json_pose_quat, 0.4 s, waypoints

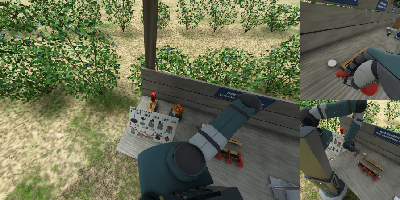R 264 -338 140, 49 -5 -87, -14 -99 -2, 7, tips 14 35 124, 21 57 126, 4 58 125. Base. Camera 13 160 1051, 59 -10 -80, -17 -98 0
{"arm": {"position": [0.264, -0.338, 0.140], "rotation": [0.006, 0.964, -0.069, 0.255], "gripper": 0.007, "thumb": [0.014, 0.035, 0.124], "index": [0.021, 0.057, 0.126], "middle": [0.004, 0.058, 0.125]}, "base": [0.000, 0.000, 0.000]}

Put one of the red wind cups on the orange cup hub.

{"arm": {"position": [0.400, -0.271, 0.192], "rotation": [-0.040, 0.959, 0.094, 0.263], "gripper": 0.000, "thumb": [0.016, 0.049, 0.120], "index": [0.020, 0.047, 0.122], "middle": [0.004, 0.055, 0.123]}}
